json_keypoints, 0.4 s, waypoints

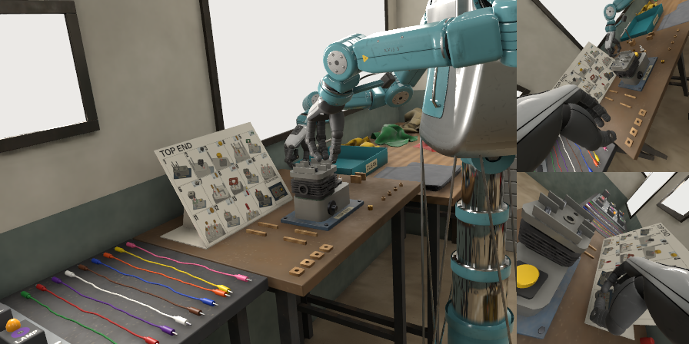R 487 -221 119, 0 0 -100, 71 70 0, 4, tips 18 32 107, 19 59 108, 7 44 65. L 390 269 276, 0 0 -100, -57 82 0, 18, tips 15 -30 124, 21 -63 126, 4 -63 126. Base. Camera 389 1170 498, 16 -95 -26, -99 -13 -10
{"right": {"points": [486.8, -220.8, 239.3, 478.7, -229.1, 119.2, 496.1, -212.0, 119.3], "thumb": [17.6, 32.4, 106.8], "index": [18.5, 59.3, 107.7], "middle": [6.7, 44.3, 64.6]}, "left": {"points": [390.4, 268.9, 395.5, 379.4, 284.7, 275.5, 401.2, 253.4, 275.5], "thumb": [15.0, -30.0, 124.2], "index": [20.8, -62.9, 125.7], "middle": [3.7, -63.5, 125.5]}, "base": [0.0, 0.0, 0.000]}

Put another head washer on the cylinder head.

{"right": {"points": [477.5, -208.1, 311.0, 470.4, -214.7, 190.9, 485.6, -201.2, 191.0], "thumb": [17.3, 35.3, 104.8], "index": [19.2, 55.3, 105.7], "middle": [6.8, 44.4, 64.6]}, "left": {"points": [390.5, 268.9, 395.5, 379.4, 284.9, 275.5, 401.4, 253.2, 275.4], "thumb": [15.0, -30.1, 124.2], "index": [20.8, -63.1, 125.7], "middle": [3.7, -64.4, 125.6]}}
